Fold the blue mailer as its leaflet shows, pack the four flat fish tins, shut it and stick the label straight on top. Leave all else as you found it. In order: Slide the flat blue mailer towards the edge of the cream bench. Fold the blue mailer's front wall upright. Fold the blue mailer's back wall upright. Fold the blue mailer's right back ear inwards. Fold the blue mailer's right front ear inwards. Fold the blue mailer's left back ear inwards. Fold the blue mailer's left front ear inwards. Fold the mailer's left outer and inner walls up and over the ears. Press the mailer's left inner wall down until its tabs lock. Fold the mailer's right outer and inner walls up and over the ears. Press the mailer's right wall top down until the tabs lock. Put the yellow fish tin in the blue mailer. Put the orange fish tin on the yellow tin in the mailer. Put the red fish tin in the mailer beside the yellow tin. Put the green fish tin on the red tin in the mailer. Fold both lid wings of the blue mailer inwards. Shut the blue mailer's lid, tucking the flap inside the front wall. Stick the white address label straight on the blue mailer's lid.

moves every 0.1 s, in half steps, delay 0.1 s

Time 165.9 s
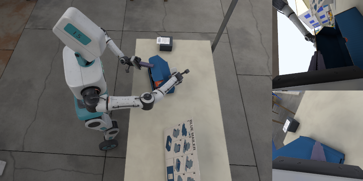C561 R565831462504580560531556423000e510761371 L527806465584469456537593505002e421797541

L504512500504498482500
hold
hold
L504510500500498510510
L504518502498498518516
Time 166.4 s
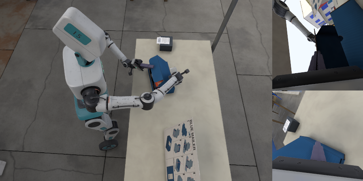C561 R565831463504580560531556423000e510761371 L527808465580461455547588507002e423799540

L504526502498498526500
L508534502498498530524
L506526502496498530500
L504522502494498532508
L502524502494498536500
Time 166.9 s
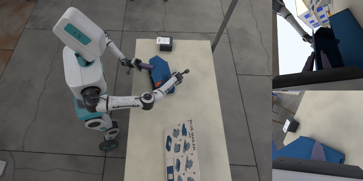C561 R565831462504580560531556423000e510761371 L527812465587478457526596504036e418797542

L500524504496498538507
L500522502494500538500
L498520502494500538506
L496516502494500538500
L496514502494500538507
